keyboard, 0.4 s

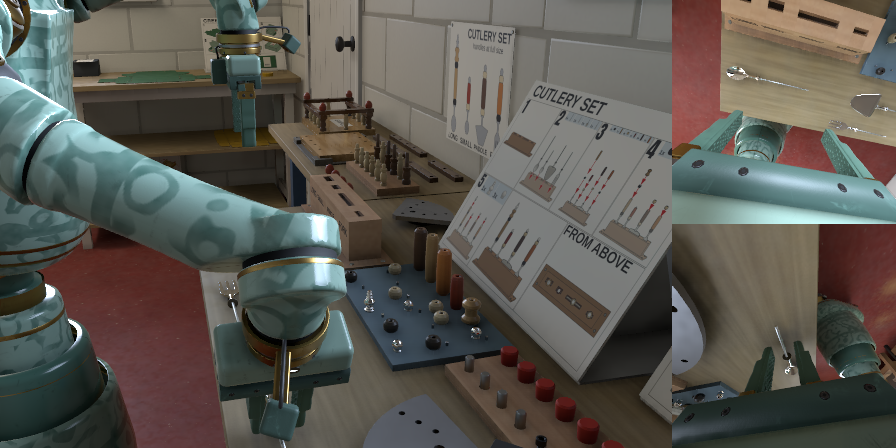R -59 380 543, -11 91 40, -97 -1 -26, 28. L -148 213 1064, 0 100 0, 24 0 -97, 110. Base. Camera 402, 0 33 94, 100 1 0

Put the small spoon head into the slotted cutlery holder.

R> d1 f5
